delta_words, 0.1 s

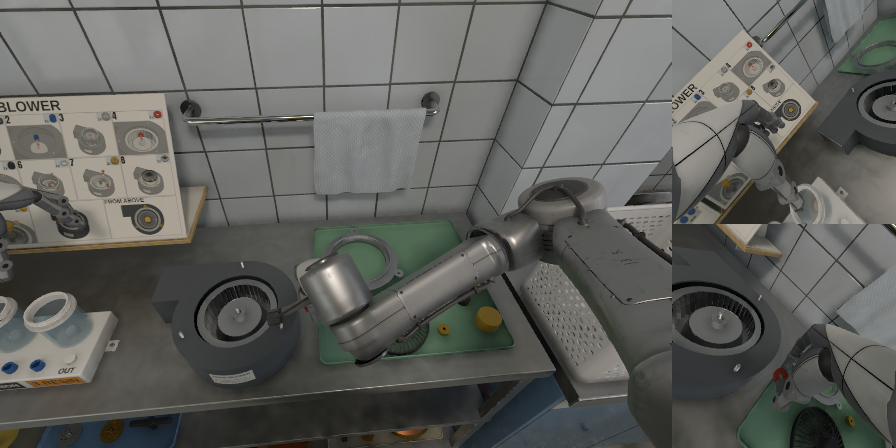R -48 553 347, 0 100 0, -30 0 95, 8, tips 17 34 122, 18 69 123, 7 48 70, -11 45 62. L -479 385 353, 0 100 0, -26 0 -97, 104, tips 9 10 133, 25 -112 135, 6 -113 135, -11 -113 131. Base. Camera 663, 0 69 73, 100 0 0

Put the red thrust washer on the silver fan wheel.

R left 46 up 12 away 2 ccw 8 close 8t500504499i501496499m500500500r500500500 L right 0 B500500500
